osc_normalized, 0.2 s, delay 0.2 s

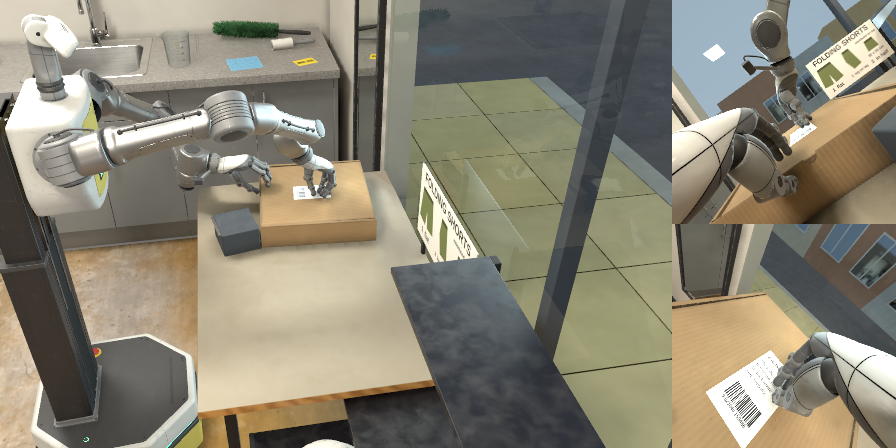R 732 21 91, -8 1 -100, 97 21 -7, 5, tips 17 40 134, 25 61 136, 7 62 135, -12 62 131. L 569 107 81, 60 -12 -79, -77 15 -62, 30, tips 15 -28 134, 25 -73 135, 7 -74 135, -11 -74 131. Base. Camera 397 -1647 1139, 19 80 -57, 97 -23 0

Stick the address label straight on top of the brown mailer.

[-0.061, 0.012, -0.007, 0.000, 0.000, 0.000, 0.91, 0.000, 0.000, 0.000, 0.000, 0.000, 0.000, 0.000, 0.000, 0.000, 0.000, 0.000, 0.000, 0.000, 0.000, 0.000, 0.000, 0.000, 0.000, 0.44, 0.000, 0.000, 0.000, 0.000, 0.000, 0.000, 0.000, 0.000, 0.000, 0.000, 0.000, 0.000, 0.000, 0.000, 0.000]
